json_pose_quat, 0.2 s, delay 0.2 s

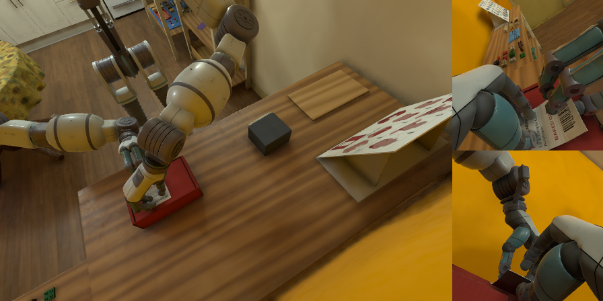R 551 -111 113, 93 -4 -38, 37 -7 92, 22, tips 21 35 153, 30 76 154, 6 77 154. L 625 -114 95, 0 0 -100, -15 99 0, 19, tips 21 -38 153, 30 -77 154, 6 -77 154. Base. Camera 952 35 688, -49 18 -85, 50 86 -11
{"right": {"position": [0.551, -0.111, 0.113], "rotation": [0.392, 0.615, 0.557, 0.397], "gripper": 0.022, "thumb": [0.021, 0.035, 0.153], "index": [0.030, 0.076, 0.154], "middle": [0.006, 0.077, 0.154]}, "left": {"position": [0.625, -0.114, 0.095], "rotation": [0.002, -0.073, 0.997, 0.001], "gripper": 0.019, "thumb": [0.021, -0.038, 0.153], "index": [0.030, -0.077, 0.154], "middle": [0.006, -0.077, 0.154]}, "base": [0.000, 0.000, 0.000]}

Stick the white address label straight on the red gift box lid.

{"right": {"position": [0.553, -0.112, 0.112], "rotation": [0.392, 0.615, 0.557, 0.398], "gripper": 0.021, "thumb": [0.022, 0.035, 0.153]}, "left": {"position": [0.625, -0.112, 0.081], "rotation": [0.001, -0.073, 0.997, 0.001], "gripper": 0.002, "thumb": [0.022, -0.051, 0.150], "index": [0.030, -0.070, 0.152], "middle": [0.006, -0.075, 0.153]}}
